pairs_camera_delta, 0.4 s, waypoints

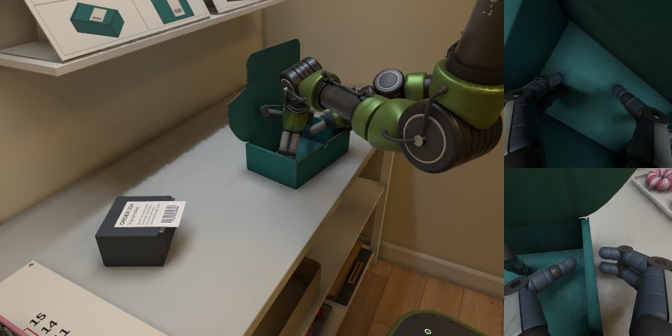R 165 -107 1095, -55 24 80, 68 -42 60, 29, tips 0 -24 130, 12 22 131, -12 22 131. L 87 -27 996, -14 85 51, 18 -49 85, 72, tips 0 46 145, 12 -44 147, -12 -44 147. Base. Camera 1289, -4 -86 -51

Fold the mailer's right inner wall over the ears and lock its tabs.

R: position x=+1 y=+16 z=+9 rotation rx=+0.0 ry=-0.1 rz=-0.1 grip=+1 thumb thumb_x=+0 thumb_y=-1 thumb_z=+0 index index_x=+0 index_y=+0 index_z=+0 middle middle_x=+0 middle_y=+0 middle_z=+0 | L: position x=+2 y=+10 z=+3 rotation rx=-0.2 ry=+0.0 rz=-0.2 grip=-3 thumb thumb_x=+0 thumb_y=+1 thumb_z=+1 index index_x=+0 index_y=+0 index_z=+0 middle middle_x=+0 middle_y=+9 middle_z=+1 | base forward=+0 left=+0 turn_left=+0.0
